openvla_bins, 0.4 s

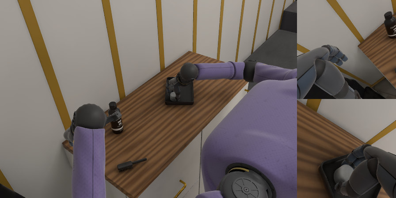R 118 -15 1297, 8 78 62, -42 -53 74, 34, tips 17 14 106, 26 64 107, 7 64 107. L -180 140 814, 8 78 62, 75 35 -55, 83, tips 17 11 104, 26 -92 107, 7 -92 107. Camera 822, -8 -78 -62

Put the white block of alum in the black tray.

145 97 121 128 130 129 149 128 124 128 128 134 128 128 134 128 128 128 128 128 128 128 255 128 128 128 128 128 128 128 128 128
